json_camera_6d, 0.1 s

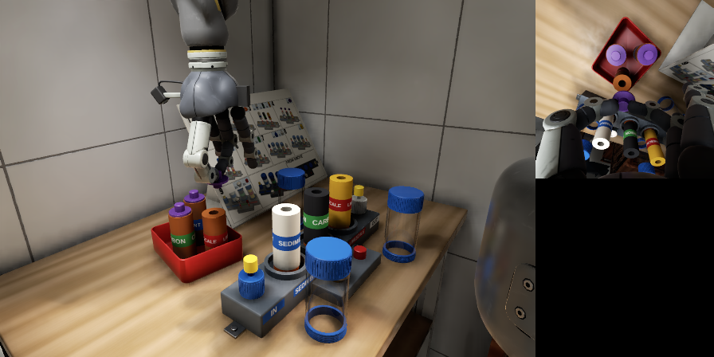R -88 -5 586, 3 94 34, 29 -33 90, 12, tips 0 -21 158, 30 102 174, 0 15 159, -30 100 174. Camera 1081, -3 -94 -34
{"arm": {"position": [-0.088, -0.005, 0.586], "rotation": [-0.958, -0.075, 0.278, 0.286, -0.335, 0.898], "gripper": 0.012, "thumb": [0.000, -0.021, 0.158], "index": [0.030, 0.102, 0.174], "middle": [0.000, 0.015, 0.159], "ring": [-0.030, 0.100, 0.174]}}

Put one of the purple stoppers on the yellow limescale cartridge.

{"arm": {"position": [-0.047, -0.043, 0.581], "rotation": [-0.968, -0.059, 0.245, 0.250, -0.335, 0.908], "gripper": 0.000, "thumb": [0.000, -0.016, 0.155], "index": [0.030, 0.099, 0.174], "middle": [0.000, 0.006, 0.155], "ring": [-0.030, 0.096, 0.176]}}
